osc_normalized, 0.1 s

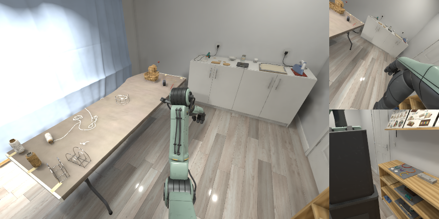R 623 351 247, 0 0 -100, 100 0 0, 115, tips 19 -13 148, 27 125 149, 5 126 150, -16 126 145. Base. Head 41 35. Camera 97 59 752, 62 54 -57, 66 -75 0

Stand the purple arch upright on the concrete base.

[0.000, 0.000, 0.000, 0.000, 0.000, 0.000, -1.00, 0.000, 0.000, 0.000, 0.000, 0.000, 0.000, 0.000, 0.000, 0.000, 0.000, 0.000, 0.000, 0.035, 0.000, -0.016, 0.000, 0.000]
